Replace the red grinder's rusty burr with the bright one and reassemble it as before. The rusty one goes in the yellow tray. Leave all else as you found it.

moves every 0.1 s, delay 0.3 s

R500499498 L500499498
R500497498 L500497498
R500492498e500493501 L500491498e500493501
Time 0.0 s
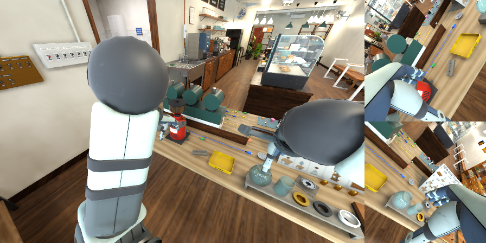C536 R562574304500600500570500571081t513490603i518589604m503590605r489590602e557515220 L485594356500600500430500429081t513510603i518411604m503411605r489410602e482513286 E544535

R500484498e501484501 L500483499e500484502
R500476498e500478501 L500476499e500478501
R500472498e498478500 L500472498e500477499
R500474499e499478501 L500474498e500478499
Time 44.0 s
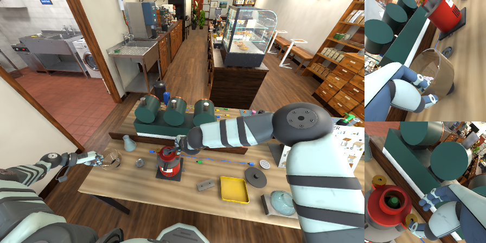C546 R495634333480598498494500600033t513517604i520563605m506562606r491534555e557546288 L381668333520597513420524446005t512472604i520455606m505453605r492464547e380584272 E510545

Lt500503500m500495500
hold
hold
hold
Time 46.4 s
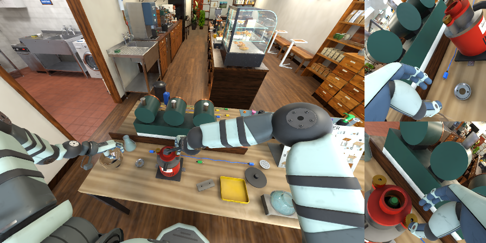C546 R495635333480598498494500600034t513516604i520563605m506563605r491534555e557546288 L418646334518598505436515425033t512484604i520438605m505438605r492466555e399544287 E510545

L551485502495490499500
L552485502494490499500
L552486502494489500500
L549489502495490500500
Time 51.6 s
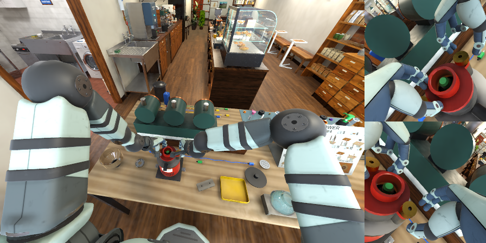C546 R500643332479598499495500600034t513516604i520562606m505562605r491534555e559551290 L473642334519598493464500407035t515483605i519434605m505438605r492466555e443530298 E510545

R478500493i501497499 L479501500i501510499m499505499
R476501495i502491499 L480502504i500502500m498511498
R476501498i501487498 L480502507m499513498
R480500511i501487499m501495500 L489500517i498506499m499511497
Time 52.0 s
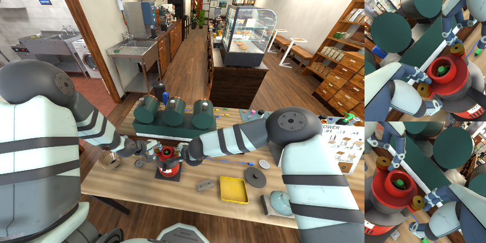C546 R495643327480598500496499600038t512517604i518573606m505562605r491534555e555550289 L466642330520598493464501407038t513483605i520437606m507428607r492466555e435529296 E510545

R489497526i500495499m501491499 L501498527i498509499m500503499
R501497526i501502501m500495499 L514498522i499504500m500498501
R509499517i502509503m500499500 L519500510i500499500
R518502507i501506501m500501500 L518501499m500497501
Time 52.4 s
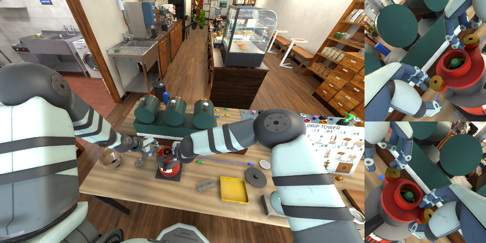C546 R490643331481598499495500600030t513516604i519554603m505563605r491534555e551551290 L463642337520598493464501407032t513484605i520438605m505441604r492466555e433530297 E510545

R520500502t498502500i500503500 L519500494
R524500501t494504500i500501500 L521501490t507494500
R526501497t492505500 L521501487t511493500
R524499484e516496497 L512498477t514489500
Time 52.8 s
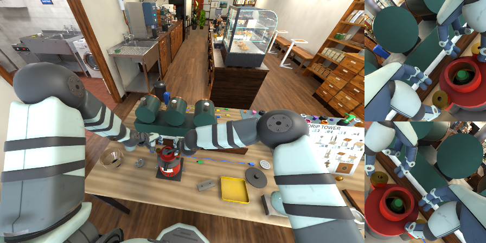C546 R493643337479598498494500600036t519513604i520562605m505561605r491534555e554553291 L469642341519598493464500407038t505489604i520438605m505438605r492466555e440531298 E510545

R513497472t490511499e509494497 L497497470t508490500
R496497472t497503500 L484498475t500499500
R483498482t501500500 L480500484i500508500
R480499490 L480501493t497503501i500513500
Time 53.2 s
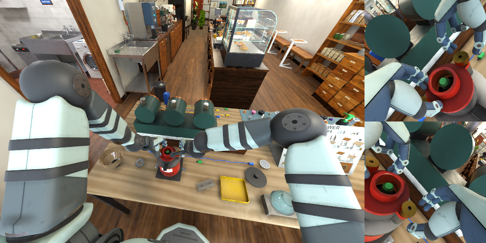C546 R500643332479598499495500600034t513516605i520562605m505562605r491534555e559551289 L473642334519598493464500407034t515483604i520434605m505438605r492466555e442530297 E510545

R477500492 L480501499t498502500i501510499
R476502495i501491499 L479501504i500502500m498511498
R476501498t500499500i501486499 L479502508m499513498
R480500511i500487499m501495500 L488500518i497505499m499512497
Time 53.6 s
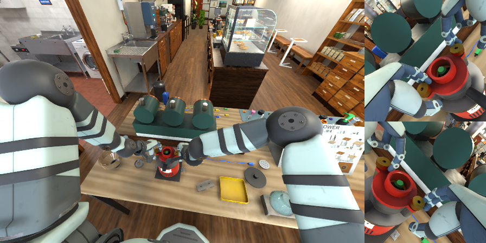C546 R495643327480598500496499600038t512517605i518573606m505562605r491534555e555550289 L466642330520598493464501407038t514483605i520438606m507428607r492466555e435529296 E510545

R488498526i500494499m501491499 L501498527i497508499m500504499
R501497526i501502501 L514497522i499504499m500498500
R510498517i503509502m500499500 L519500510i500499500
R519501508i501506501m500501500 L519501499m500497501
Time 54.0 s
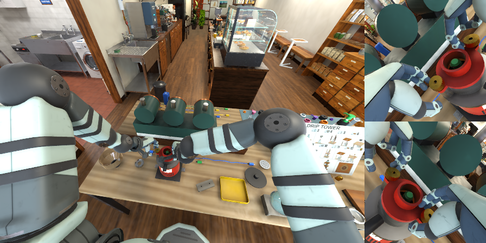C546 R490643331481598499495500600030t513516605i518554604m505564605r491534555e551551290 L463642337520598493464500407032t513484604i520438605m505441604r492466555e433530297 E510545

R520501502 L519500494
R523501500t494504499 L521500490t507494500
R526501497t492505499 L521501486t512493501
R523499484t488508499 L512499477t514490501
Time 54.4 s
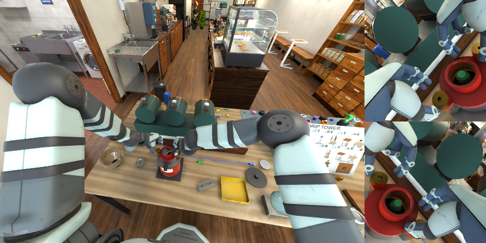C546 R493643337479598498494500600037t519512605i520562605m505562605r491534555e554552291 L469642341519598493464500407038t505488604i519438605m505438605r492466555e440531298 E510545

R513497472t490511499e509494497 L497497470t509490500
R496498472t497503500 L484497475t500498500
R484498482t501499500 L480500484t497501500i501507500
R480499490t503498500 L480501493t497502500i501513499
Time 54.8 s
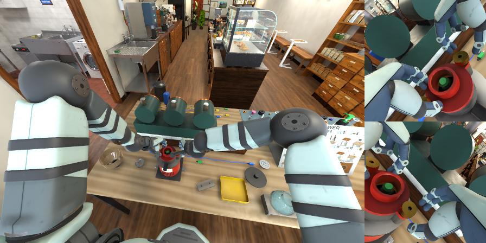C546 R500643332479598499495500600033t512516604i520563605m505562605r491534555e558551289 L473642334519598493464500407034t515483604i519435605m505438605r492466555e441530298 E510545

R477500493t502498500i501497500 L480501500t498502500i501510499
R476501495i502490499 L478502505i500502500m498511498
R478501497i501486499 L480502506m498513498
R490501503i500487499 L495501506m499511497
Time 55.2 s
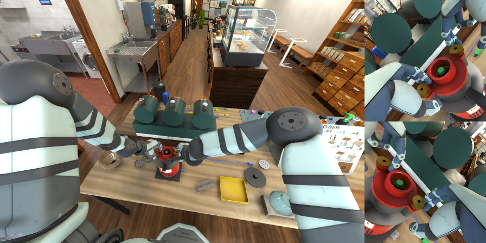C546 R495643327480598500496499600038t512517604i518573606m505562605r491534555e555550289 L466642330520598493464501407037t513483604i520438605m507428607r492466555e434529296 E510545

R506499511m501490499 L512500506i497509499m500503499
R514498511i500500501m501491499 L517499504i498509499m500498501
Ri500503500
R505500501i500504500m500501500 Lm500497501
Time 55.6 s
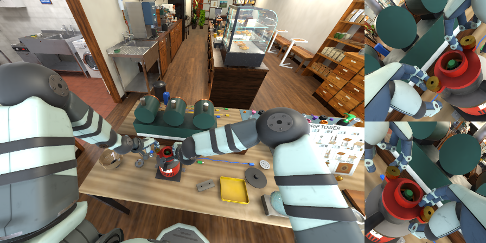C546 R492643329480598499495500600034t512516604i520559605m505566606r491534555e552551290 L465642334520598493464501407033t513483604i520434606m505441604r492466555e433530296 E510545

Li501498500
L498499499i501497500
Li501497500
R499499499
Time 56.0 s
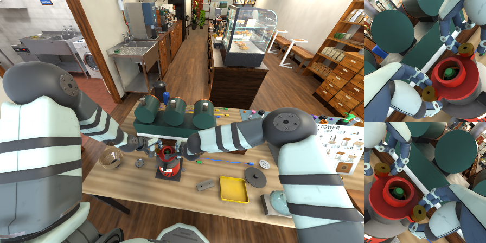C546 R494643332479598499495500600032t512516604i520561605m506561605r491534555e554551290 L467642335519598493464500407031t513484604i519441605m505438605r492466555e436530297 E510545

R500499499
R500500499
hold
hold
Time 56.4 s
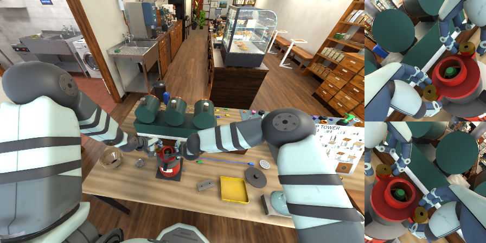C546 R494643332479598499494500600033t512516604i520562605m505562605r491534555e555551290 L468642335520598493464500407033t513484604i520438605m505437605r492466555e437530297 E510545

hold
R490498506 L494498510
R482497513 L490498520
R490499513 L497499516
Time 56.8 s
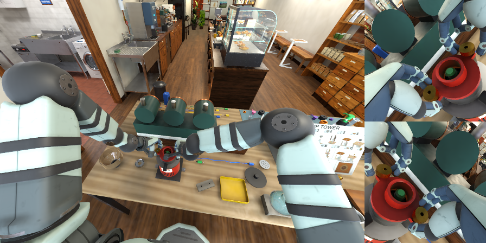C546 R494643332479598499495500600033t512516604i520562605m505562605r491534555e554551290 L468642335519598493464500407033t513484604i520438605m505437605r492466555e437530297 E510545

R507500508 L509500506
R518500504 L518500497
R522500501 L521500493t502497500
R524500499 L523500490t507495501
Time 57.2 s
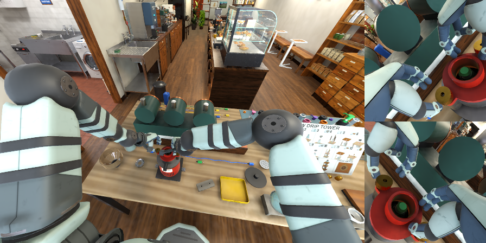C546 R490643337480598499494500600033t512516604i520562605m505562605r491534555e551553291 L466642341520598493464500407035t512486604i520438605m505437605r492466555e437531298 E510545

R525500496t492502500 L521500486t512493501
R522499483t491506500 L512498477t516490501
R513497471t490510499 L497497470t510489500
R495498472t496504500e497497499 L485498476t501498500
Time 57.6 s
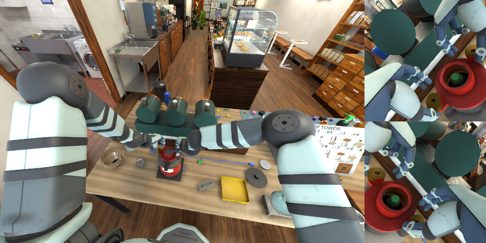C546 R497643337479598499495500600040t521509605i520562605m505562605r491534555e558552291 L473642339519598492464500407042t504492604i520438605m505437605r492466555e443531299 E510545

R483498482t500501500 L481500484t497502500
R480500490t502499500 L481501493t496503500i500512500
R477500492i501496500 L480501499i500508500m499506499
R477502494i502489500 L479502504i500502500m499511498
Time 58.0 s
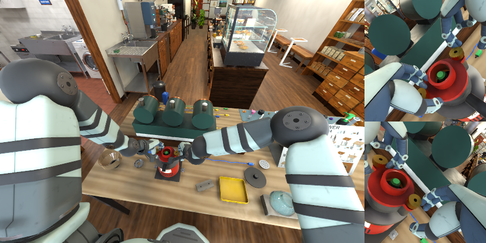C546 R498643327479598499495500600033t511517604i519564605m505562605r491534555e557549288 L469641330519598493465501406036t516481605i520430605m505435606r492466555e437528295 E510545

R476502497i501487500 L479502508m499513498
R480500511i500488499m501492499 L489501518m499512497
R490497526i500497500m501490499 L502498527i497509499m500504499
R500497526 L515497522i499504500m500498501
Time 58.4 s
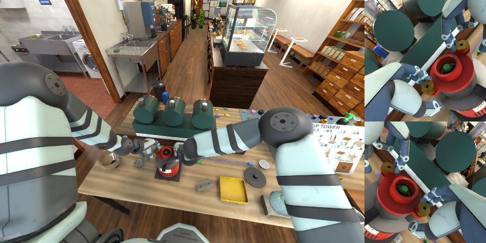C546 R491643327479598500496499600039t513517604i520566606m504570606r491534555e550550289 L463642332520598493464501407038t513483605i522432606m506434606r492466555e430529294 E510545

R508499517i503510502m499500500 L519500510i500499500m500496501
R517502507i502505500m500502500 L518501499
R519500502i500503500m500502500 L519500494
R523500500t495503500 L521501490t507494500
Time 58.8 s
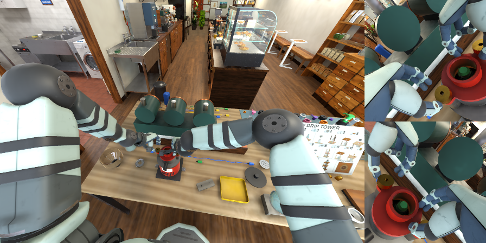C546 R490642337480598499495500600030t513516604i520559605m506560605r491534555e550552291 L466642341519598493464500407033t511485605i519440605m505440605r492466555e435531298 E510545

R526500497t492504500 L521501486t511493500
R523499484t491505500 L512498477t514489500
R514498471t490509499 L498497470t509490499
R496498472t496504499 L485498475t501498500
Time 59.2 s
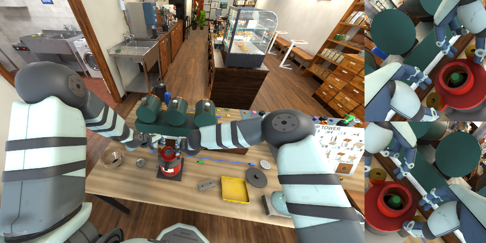C546 R497643337479598499494500600039t522511605i520562605m505562605r491534555e557552291 L473642339519598492464500407041t505492604i520438605m505438605r492466555e442531299 E510545

R484498482t500501500e490501501 L480500484t497502500i501507499
R480499490t502499500 L480500493i501514499
R477500492i501496500 L480501499i501510499
R476501494i501489499 L479502504i500502500m498510498
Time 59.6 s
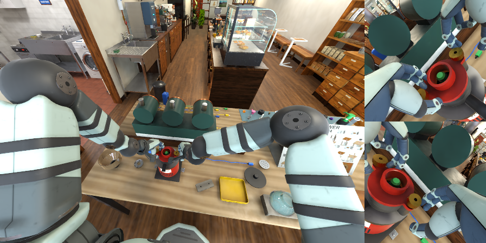C546 R498642327479598499495500600033t511518604i519564605m505562605r491534555e556548288 L469641330519598493465500406036t516481604i519429606m506436605r492466555e436528295 E510545

R476501497i501486499 L480503507m498513498
R481500511i501488499m501492499 L488501518m499511498
R490498527i501497500m501489499 L502498527i497509500m500503500
R500497526m500495499 L515497522i498504500m500498501
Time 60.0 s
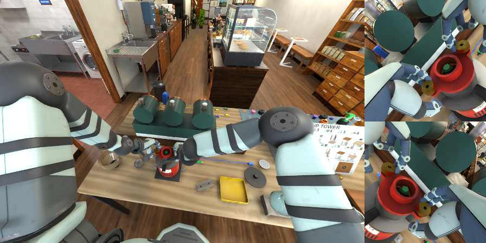C546 R490642327479598500496499600039t513517604i519566605m505571606r491534555e550549288 L463641332520598493464501407037t513483604i522433605m505434605r492466555e430529294 E510545

R508499518i503512503m500499500 L518500510i499500500
R516502508i502508501m500502500 L516502500i500498500m500497500
R519501503i500504500 L519501494t503496501i501498500
R523500500t496503500i499501500 L521501490t507494501
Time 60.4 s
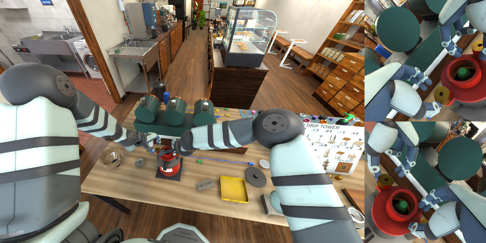C546 R490642337479598499495500600030t513516604i520558605m506560605r491534555e550552291 L466641341519598493464500407034t511486604i519440605m505440605r492466555e434531298 E510545

R526501496t492505500 L521500487t511492501
R523499484t491506500 L511498477t513488500
R513497472t490510499 L497497469t507490499
R496497472t497503499e497496499 L484498475t500499500
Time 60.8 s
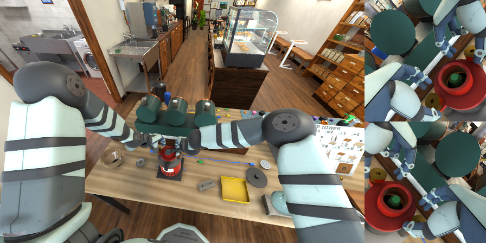C546 R497643337479598499494500600040t521510605i520563605m506562605r491534555e557551291 L473642339519598492464500407042t507492604i520438605m505437605r492466555e442531299 E510545

R484499481t501500500 L480500484t497502500i500508499
R480500489t502498500 L480501493i500514499
R477500492 L480501500t498502500i501510499m499506499
R476502494i501489499 L479502504i500502500m499511499
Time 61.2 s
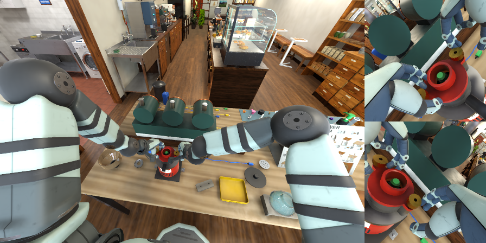C546 R498642327479598499495500600033t510518604i519564606m506562605r491534555e557548288 L469641330519598493465501406037t516481604i519429606m505435605r492466555e436528295 E510545

R476502498i501486499 L479502507m499513498
R481500511i500488498m501491499 L488500517m499511498
R490497527i501497500m500489499 L502498527i498509499m500504499
R500497526m500496500 L516498523i499504500m500498501
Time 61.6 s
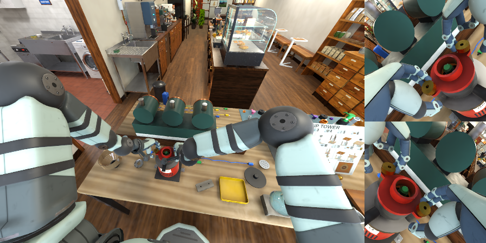C546 R491642327479598500496499600039t512516604i520566605m505571606r491534555e550549288 L463641332520598493464501407037t513483604i522433605m506435606r492466555e429529294 E510545

R508499517i503510503m500501500 L519501510i500500501m500496501
R517502507i501505501m500502500 L517501499i500498501
R519500502 L518500493
R523500500t496503500 L521500490t507493501
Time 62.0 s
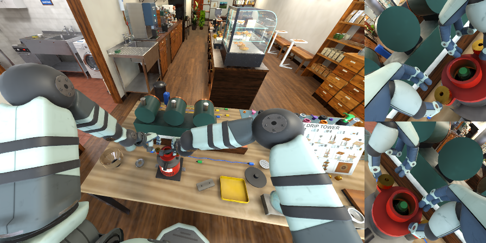C546 R490642337480598499495500600031t512516604i520559605m505561605r491534555e550552291 L466642341519598493464500407034t511486604i520440605m505440605r492466555e434531298 E510545

R525500497t493505500 L521500487t511492501
R523499484 L511498478t513488501
R513498472t491510499e509494497 L496497470t508490499
R496498472t498503499 L484498475t500499499
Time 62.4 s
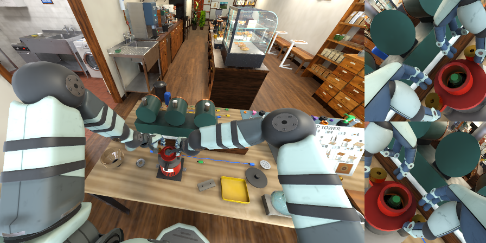C546 R497643336479598499494500600040t520510605i520562606m505562605r491534555e557551291 L473642339519598492464500407041t506492604i520438606m505438605r492466555e441531298 E510545

R484498482t501500500 L480500484t497502500i501508499
R480499490t502498500 L480500493t496503500i501513499
R476500492 L480501499t498502500i501510498
R477502494i501489499 L479502504i500502500m498510498
